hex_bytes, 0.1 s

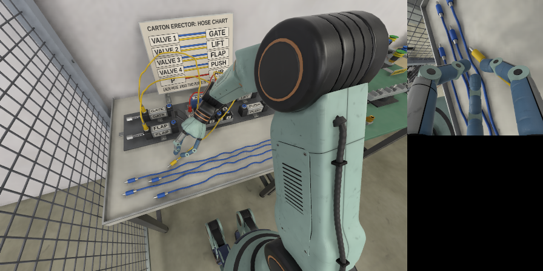R -95 499 299, -54 68 -50, 50 73 46, 16, tips 0 -16 147, 14 8 146, -13 8 146. Base. Head -17 53. Camera 553, 0 80 60, 100 0 0

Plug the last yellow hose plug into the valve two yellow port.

7FD810820800800800E40800800800800800800800800800800800800800800
